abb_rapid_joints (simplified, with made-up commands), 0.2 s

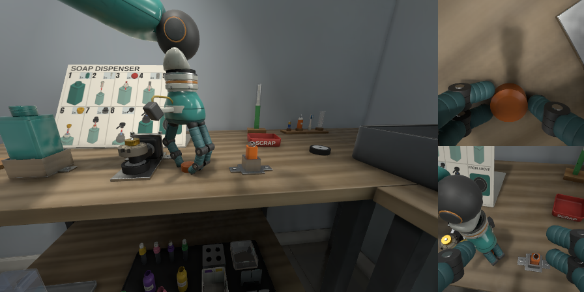R joints 115 28 -38 127 61 -107 157, 407 100 298, 58 49 -65, 65 -76 0, 62, tips 0 -40 145, 12 39 146, -12 39 146. L joints -52 140 70 114 99 -65 -36, 439 227 16, 2 0 -100, 13 99 0, 29, tips 0 23 144, 12 -22 145, -12 -23 146. Torso joints 379. Base. Head 24 17. Camera 180 38 148, 88 39 -29, 40 -91 0
T_ROB_R: MoveAbsJ [114.6,28.4,-37.9,126.7,60.9,-107.1,156.8], v10, fine, tool0;
T_ROB_R: g_MoveTo 61.9;
T_ROB_R: Set_thumb [0.0,-40.3,145.2];
T_ROB_R: Set_index [11.5,38.7,146.4];
T_ROB_R: Set_middle [-11.5,38.7,146.4];
T_ROB_L: MoveAbsJ [-51.6,140.4,70.0,113.9,99.2,-64.7,-36.3], v10, fine, tool0;
T_ROB_L: g_MoveTo 28.8;
T_ROB_L: Set_thumb [0.0,23.3,143.9];
T_ROB_L: Set_index [11.5,-22.0,145.2];
T_ROB_L: Set_middle [-11.5,-23.1,145.5];
Set_torso [378.8];
Set_base [0.0,0.0,0.0];
Set_head [23.8,16.6];

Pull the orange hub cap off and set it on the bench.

T_ROB_R: Set_thumb [0.0,-40.0,145.2];
T_ROB_R: Set_index [11.5,38.5,146.5];
T_ROB_R: Set_middle [-11.5,38.5,146.5];
T_ROB_L: MoveAbsJ [-51.6,140.4,69.9,113.9,99.1,-64.6,-36.1], v10, fine, tool0;
T_ROB_L: g_MoveTo 33.6;
T_ROB_L: Set_thumb [0.0,23.2,143.8];
T_ROB_L: Set_index [11.5,-26.8,146.2];
T_ROB_L: Set_middle [-11.5,-27.2,146.6];
Set_base [0.1,0.0,0.0];
